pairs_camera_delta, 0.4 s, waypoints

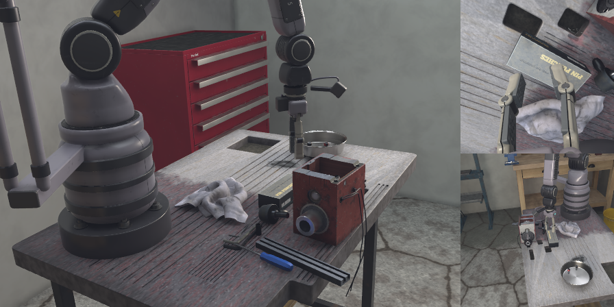R 133 -12 992, 6 94 34, 15 33 -93, 28. Camera 441, -6 -94 -34

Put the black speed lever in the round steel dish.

position x=-40 y=+31 z=-77 rotation rx=+1.9 ry=+36.9 rz=+13.9
